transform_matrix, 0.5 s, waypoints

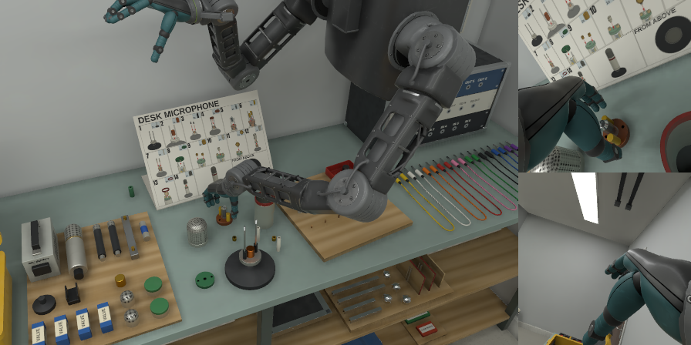R 582 -62 629, 76 30 -57, 61 -7 79, 96, tips 15 -12 123, 21 106 124, 4 106 125, -13 107 122. L 387 -97 50, 0 0 -100, -32 95 0, 71, tips 15 -5 125, 21 -90 125, 4 -92 125, -12 -91 122. Base. Camera 734 885 1009, -33 -71 -62, -91 41 2
right matrix: -0.200 0.614 0.764 0.582 0.950 -0.069 0.304 -0.062 0.239 0.786 -0.570 0.629; gripper: 0.096; thumb: 0.015 -0.012 0.123; index: 0.021 0.106 0.124; middle: 0.004 0.106 0.125; ring: -0.013 0.107 0.122
left matrix: -0.946 -0.324 -0.004 0.387 -0.324 0.946 -0.003 -0.097 0.005 -0.002 -1.000 0.050; gripper: 0.071; thumb: 0.015 -0.005 0.125; index: 0.021 -0.090 0.125; middle: 0.004 -0.092 0.125; ring: -0.012 -0.091 0.122
base: 0.000 0.000 0.000

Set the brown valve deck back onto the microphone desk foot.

right matrix: -0.201 0.614 0.764 0.583 0.950 -0.069 0.305 -0.062 0.239 0.787 -0.569 0.629
left matrix: -0.946 -0.324 -0.004 0.388 -0.324 0.946 -0.003 -0.097 0.005 -0.002 -1.000 0.015; gripper: 0.065; index: 0.021 -0.088 0.125; middle: 0.004 -0.088 0.125; ring: -0.012 -0.089 0.122
